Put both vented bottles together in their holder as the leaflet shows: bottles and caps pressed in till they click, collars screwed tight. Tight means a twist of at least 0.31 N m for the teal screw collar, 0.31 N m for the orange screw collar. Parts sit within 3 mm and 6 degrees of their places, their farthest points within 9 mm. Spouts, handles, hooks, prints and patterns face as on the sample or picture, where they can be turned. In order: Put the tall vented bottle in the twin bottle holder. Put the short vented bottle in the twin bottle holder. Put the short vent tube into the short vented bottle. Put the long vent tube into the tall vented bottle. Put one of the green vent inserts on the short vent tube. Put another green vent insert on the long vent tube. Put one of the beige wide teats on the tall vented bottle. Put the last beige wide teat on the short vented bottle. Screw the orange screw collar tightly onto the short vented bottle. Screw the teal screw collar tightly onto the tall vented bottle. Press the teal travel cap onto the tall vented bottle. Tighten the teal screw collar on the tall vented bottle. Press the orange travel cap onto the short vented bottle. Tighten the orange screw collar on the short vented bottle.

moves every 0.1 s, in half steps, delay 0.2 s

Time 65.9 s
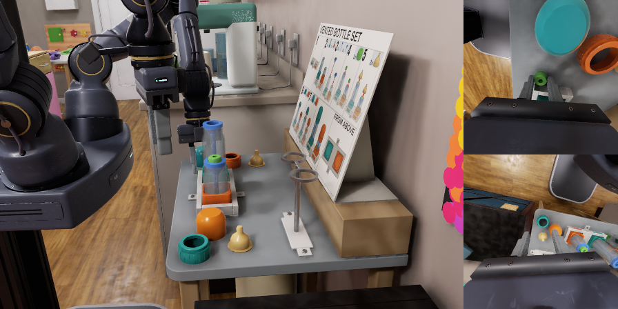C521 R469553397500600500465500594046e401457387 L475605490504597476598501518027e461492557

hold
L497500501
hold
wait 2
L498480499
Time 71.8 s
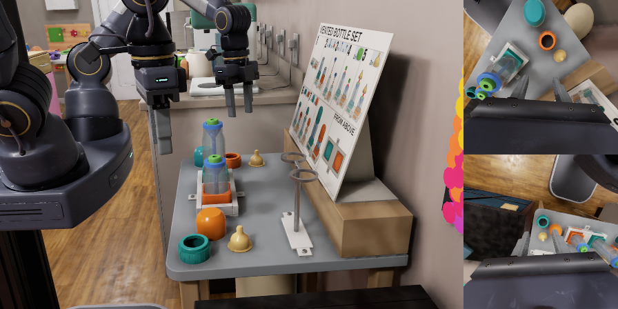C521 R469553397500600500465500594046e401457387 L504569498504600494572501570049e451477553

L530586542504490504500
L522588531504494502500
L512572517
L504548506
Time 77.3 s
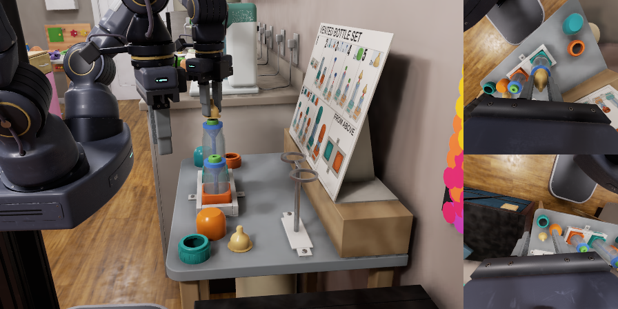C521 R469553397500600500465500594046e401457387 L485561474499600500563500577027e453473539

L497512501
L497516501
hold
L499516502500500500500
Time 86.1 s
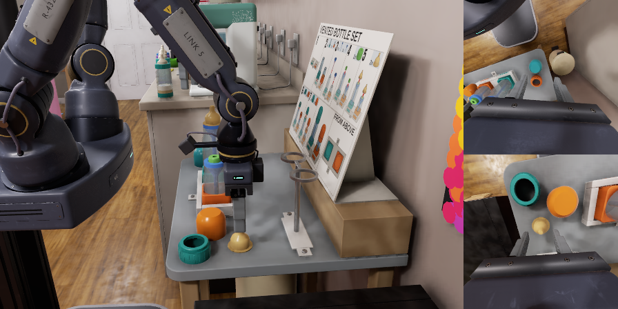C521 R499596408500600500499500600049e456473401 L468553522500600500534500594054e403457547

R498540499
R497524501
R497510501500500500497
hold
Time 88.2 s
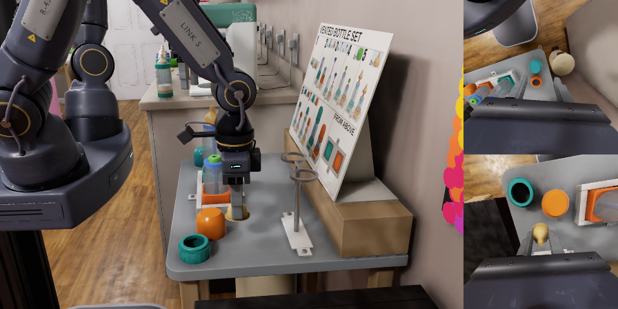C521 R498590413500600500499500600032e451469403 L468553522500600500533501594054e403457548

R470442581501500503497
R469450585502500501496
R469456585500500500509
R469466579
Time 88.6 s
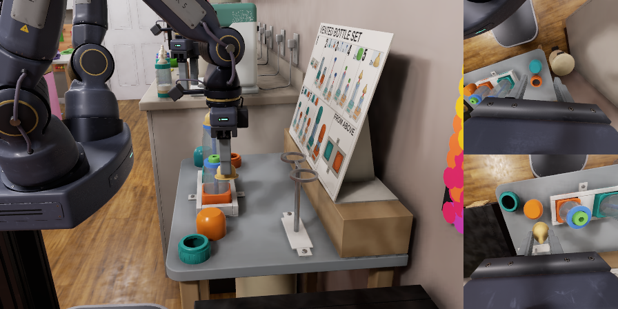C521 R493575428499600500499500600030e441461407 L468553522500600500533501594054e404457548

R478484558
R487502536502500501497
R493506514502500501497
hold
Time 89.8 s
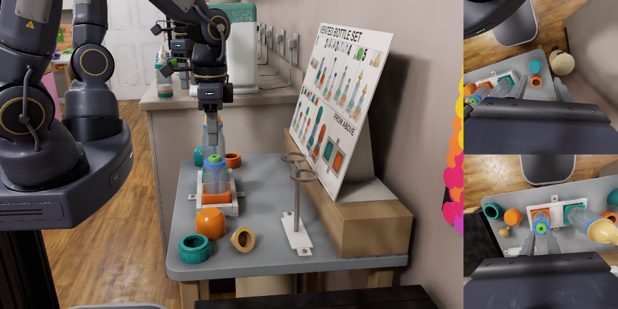C521 R487569446499600500499500600023e437459413 L468553522500600500533501594054e404457548

R500498487501486503500
R505498473499470506500
R507502459496450512500
R509506451495434515500
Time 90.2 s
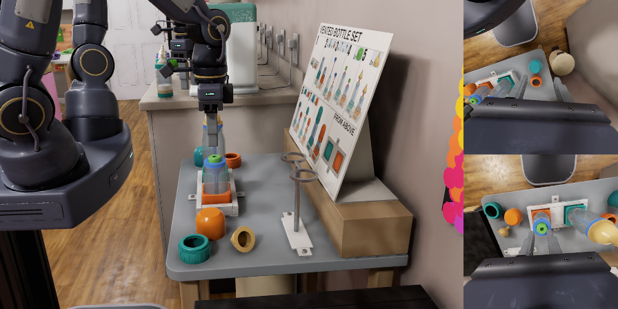C521 R487569445498600500495500600033e437459413 L468553522500600499533501594054e404457548

R509512451494426517500
R508516453490422515500
R507518454488420514500
R509520455487420513500
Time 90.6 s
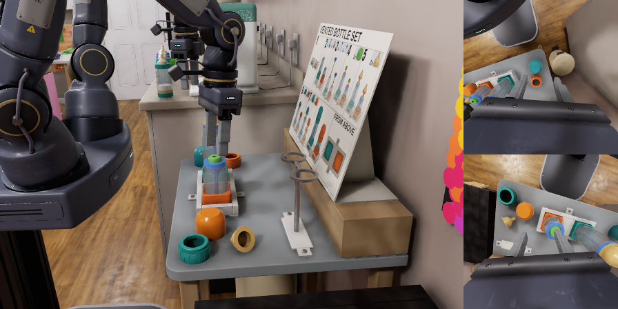C521 R489570436489599494453500588056e442462409 L468553522500600500533501594054e404457548

R511526456483420512500
R511528456482422509500
R513532455482420504500
R516534454481420502500
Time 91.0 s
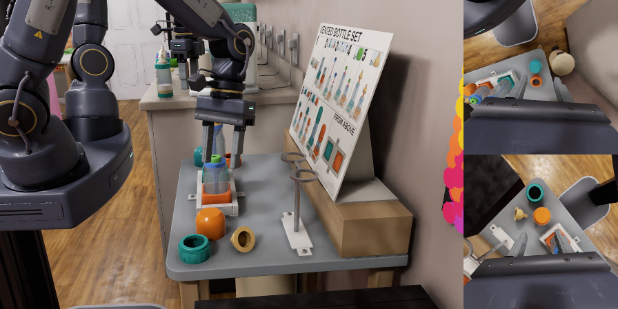C521 R491575426487597477412500548056e448466409 L468553522500600500533501594054e403457548

R516540454480420499500
R519544454479422496500
R522552451483426494500
R521558454486434493500
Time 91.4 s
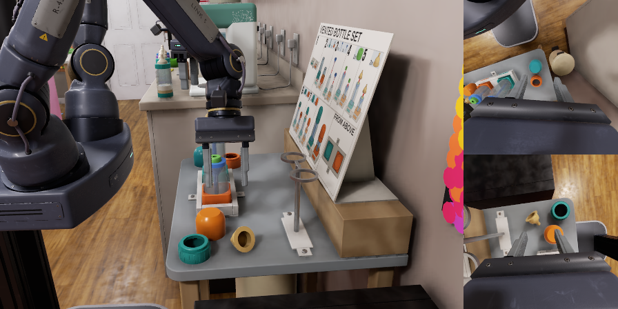C521 R494583416504592461400500491056e452468411 L468553522500600500533501594054e403457548

R513554466491454496500
R506538483495478497500
R502518492499492497500
R500504496
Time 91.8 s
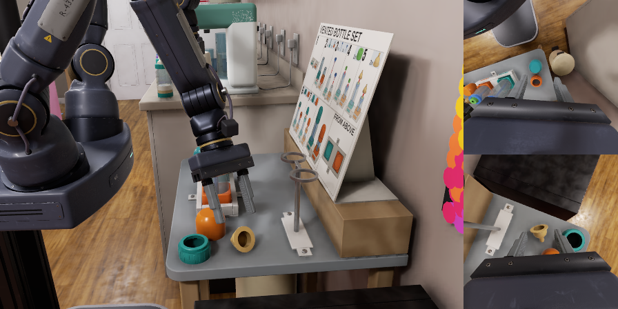C521 R498594408525587458415500447056e457472414 L468553522500600500533501594054e403457548

R499498497
hold
hold
R502508496
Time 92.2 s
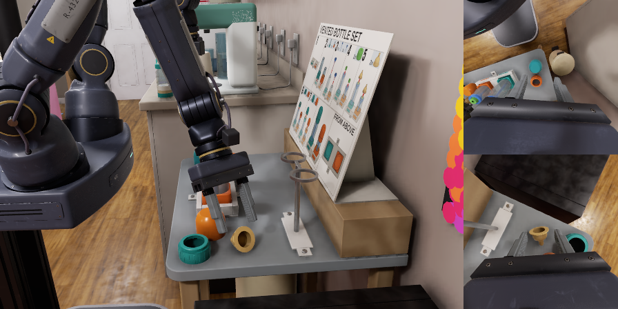C521 R499597406528587459417500444056e458473415 L468553522500600500533501594054e403457548

R504518493
R503530495
R501536498
R498530499
R498516499
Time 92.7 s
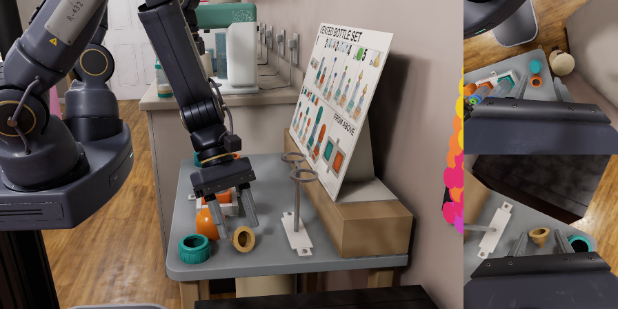C521 R500600406528587459417500444056e461476416 L468553522500600500533501594054e404457548

R498508499
hold
hold
R498498499498498499497
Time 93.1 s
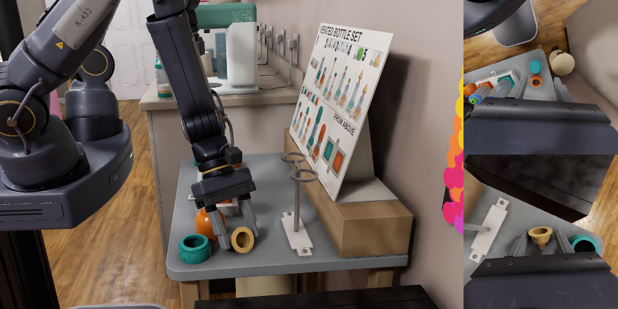C521 R500605406528587459417500445056e465479418 L468553522500600500533501594054e403457547

hold
R498498499500500500500
hold
R498500499500500500497
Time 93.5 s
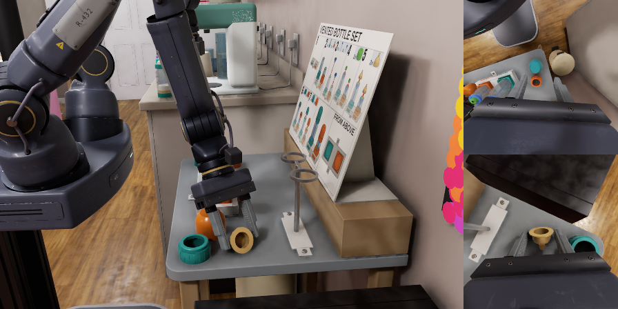C521 R500605406528586458417500444056e465479418 L468553522500600500533501594054e403457548

R497500501500500500500
R498498499500500500497
R498498499
R498498499500500500497
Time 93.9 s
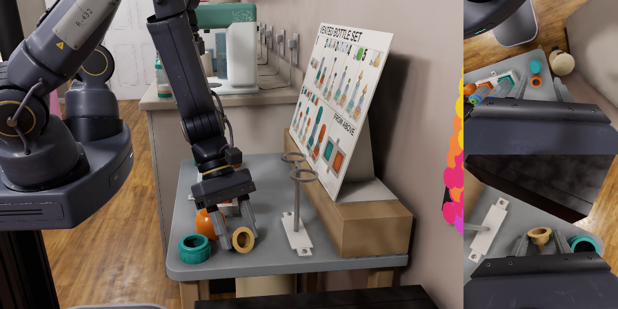C521 R500605406528587458417500444051e465479418 L468553522500600500533501594054e403457548

hold
hold
R498500499500500500497
hold
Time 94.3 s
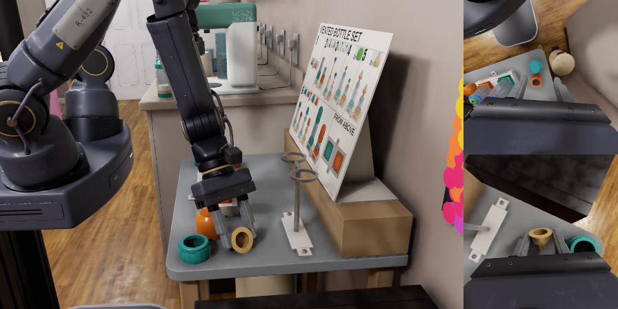C521 R500605406528587458417500444045e465479418 L468553522500600500533501594054e403457548

hold
hold
R498482499500502500497
R498464499504504502496
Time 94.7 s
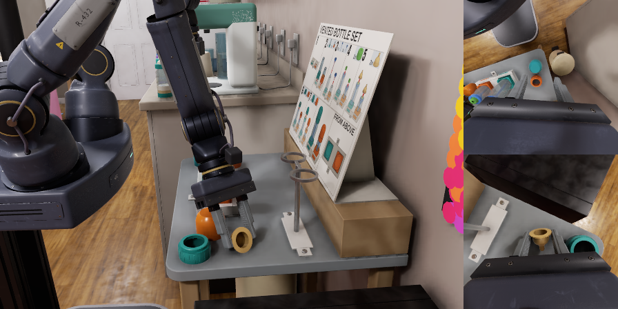C521 R500605406528587458417500444043e465479418 L468553522500600500533501594054e403457548

R497460501516520508500
R497468501532538516500
R498482504544550520500
R498490508554558518497
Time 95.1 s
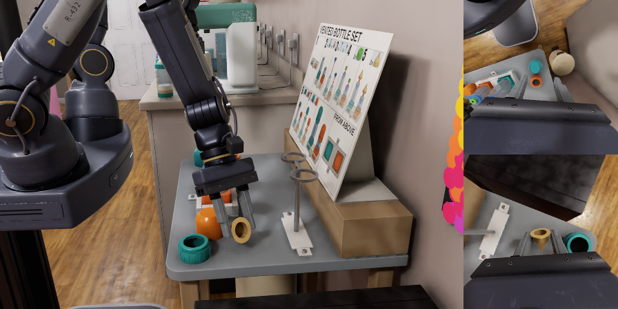C521 R499599406521590463412500452039e460475413 L468553522500600499533501594054e403457548

R499496511558562513496
R501498512559562507500
R503498513561564499500
R507498513559562494500
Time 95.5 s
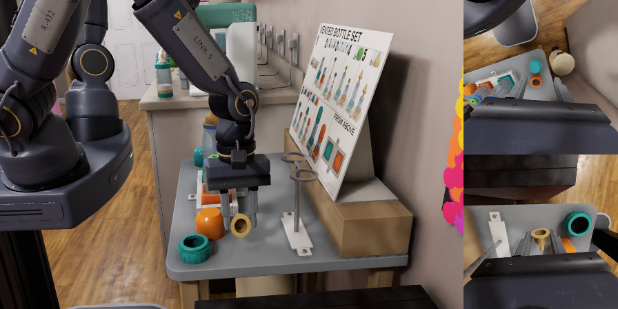C521 R500597407501600496400501493036e456476392 L468553522500600499533501594054e403457548

R510498512558562487497
R513498509556560481496
R517496506554562473500
R518498504549562469500
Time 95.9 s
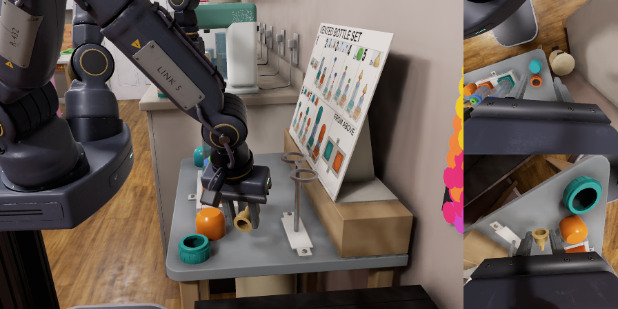C521 R502597410515593535407501538034e449481373 L468553522500600499533501594054e403457547

R517502502544558466500
R517508497539554463500
R513514496526540471500
R508522497515524483500
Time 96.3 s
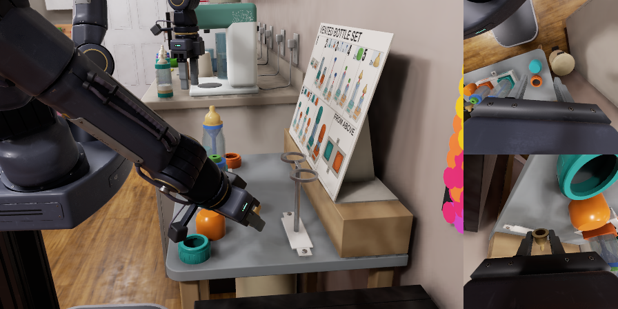C521 R506597410552570548432501573033e435497349 L468553522500600499533501594054e403457548

R504516502506510492500
R499508502
hold
hold
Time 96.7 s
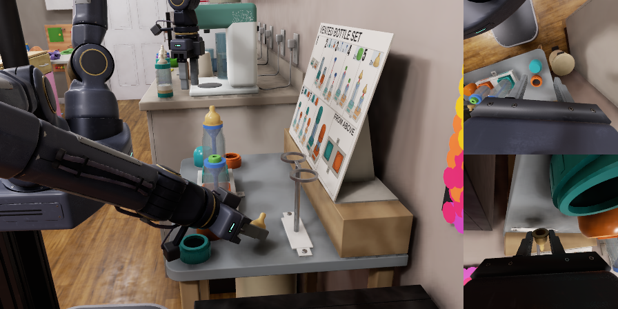C521 R508601409567559545444500583033e425520337 L468553522500600500533501594054e404457548

hold
hold
hold
R498498504
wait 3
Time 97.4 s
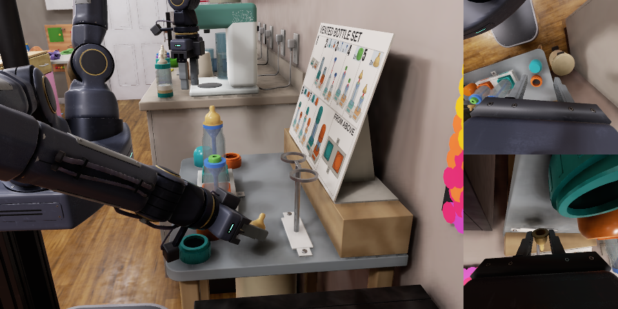C521 R508601409567559545444500583033e425521337 L468553522500600500533501594054e404457548

R497506501
R497512501
R497514501
R497512501500500500529
hold
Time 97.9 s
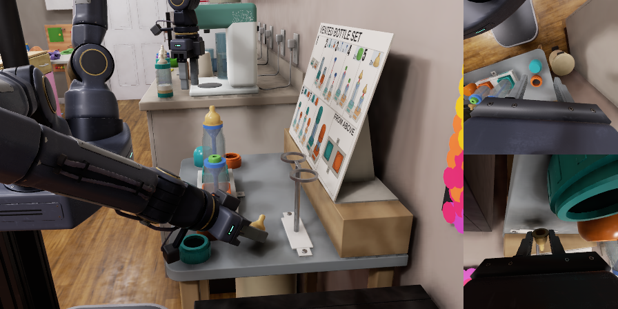C521 R508602410567559545444500583033e425522336 L468553522500600500533501594054e404457548

hold
hold
hold
hold
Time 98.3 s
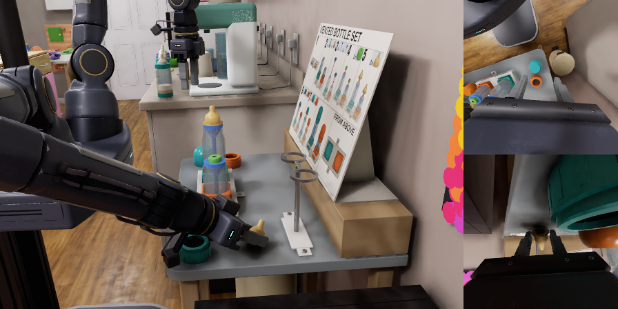C521 R508604410567559545444500583044e425524336 L468553522500600500533500594054e404457548

hold
hold
R499480502
R499460502500500500487
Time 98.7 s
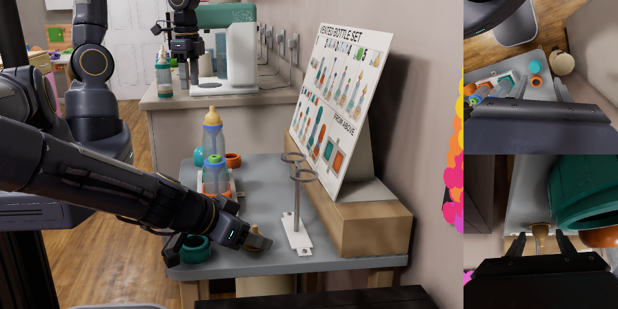C521 R508604410567559545444500583062e425524336 L468553522500600500533500594054e404457548

R499446502496502503500
R499450502494506508500
R501470503490510520500
R502492501486516529500
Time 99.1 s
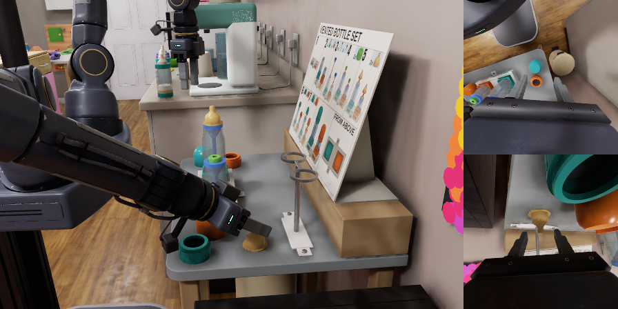C521 R508596410567560543445500584049e426516338 L468553522500600500533500594054e404457548

R503500499482520531500
R499500497483520529500
R499498497486516524500
R499500497489512521500
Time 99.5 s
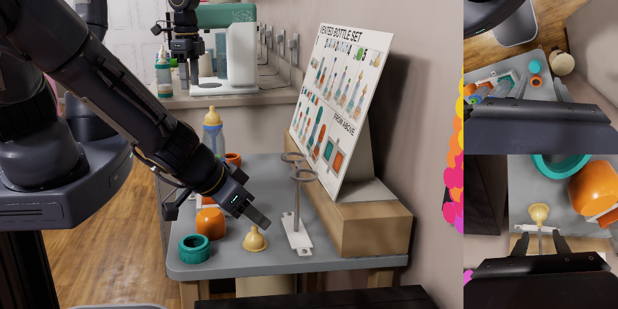C521 R508594410557576529455499590049e438491355 L468553522500600500533500594054e404457548

R496502498492512521500
R496502500492512521500
R497502501492512521500
R497500501492512521500
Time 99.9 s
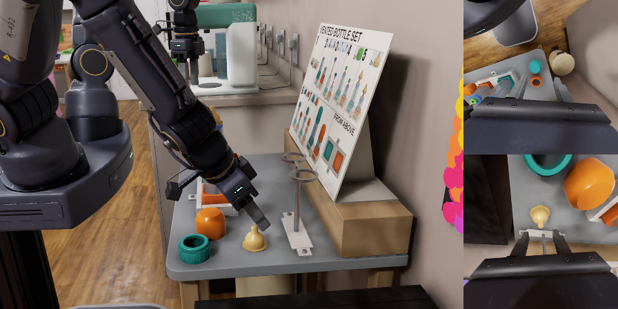C521 R508595409548585520464499593049e447477376 L468553522500600500533500594054e404457548

R497500501491512522500
R497500501490516529500
R498500499489518535500e526510654
R496498498489520535500
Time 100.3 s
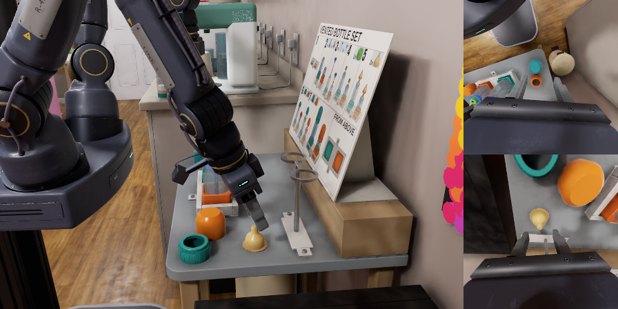C521 R508595409533594511474499596049e453470402 L468553522500600500533500594054e404457548

R493500496491520536500
R496500500494520535500
R497502501495516527500
hold
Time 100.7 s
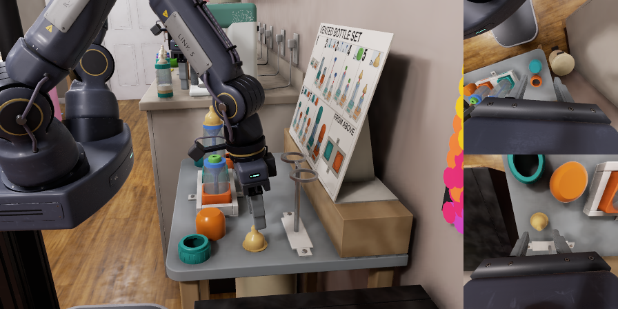C521 R508595409509600501488500599049e458474429 L468553522500600500533500594054e403457547

R497500501500502504500
hold
R498500499
hold
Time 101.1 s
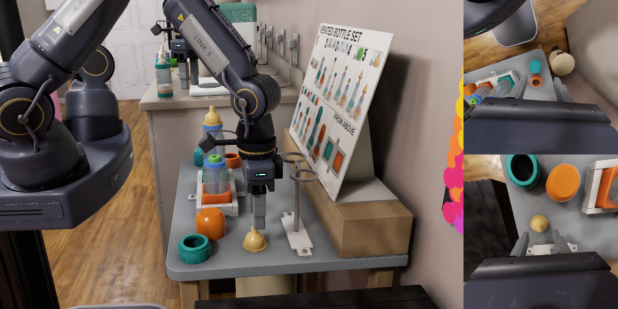C521 R508595410500600500493500600049e461479435 L468553522500600500533501594054e403457547

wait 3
R499498497
hold
hold
R498500499
hold
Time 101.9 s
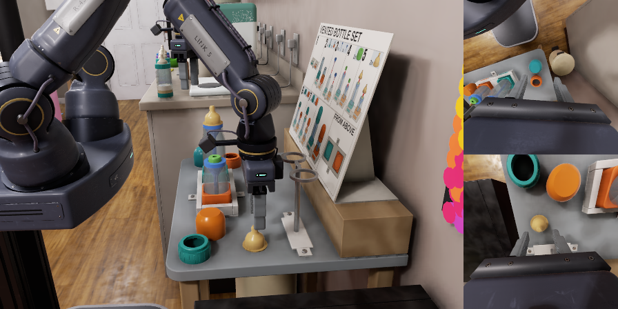C521 R508595409500600500493500600049e462479435 L468553522500600500533501594054e403457547

R496500498
R493510496
R489522495
R491538496
R495548497500500500497e527528500
R496544498500500500496
